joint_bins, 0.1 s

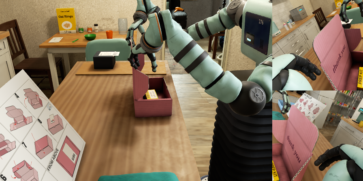R joints 52 34 -4 94 109 -115 49, 536 -158 1080, -21 37 -91, 82 57 4, 53, tips 12 7 104, 17 72 106, 4 72 105. L joints 55 38 -9 92 111 -111 44, 537 153 1082, -20 -32 -93, -78 63 -4, 53, tips 13 -6 104, 18 -72 105, 3 -72 105. Torso joints 271. Base. Camera 608 932 1363, -5 -90 -42, -100 6 -2

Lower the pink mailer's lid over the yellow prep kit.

125 129 131 128 127 132 136 175 128 128 128 128 128 128 128 128 128 125 129 131 126 127 131 136 174 128 128 128 128 128 128 128 128 128 127 128 128 128
